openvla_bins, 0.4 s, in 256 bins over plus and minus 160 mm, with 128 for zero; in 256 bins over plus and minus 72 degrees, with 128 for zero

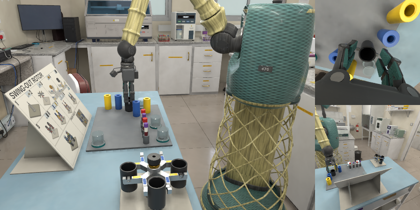R -143 -41 1165, -1 93 37, -18 -37 91, 62. Camera 475, 1 -93 -37

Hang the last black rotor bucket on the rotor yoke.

128 128 128 128 128 128 23
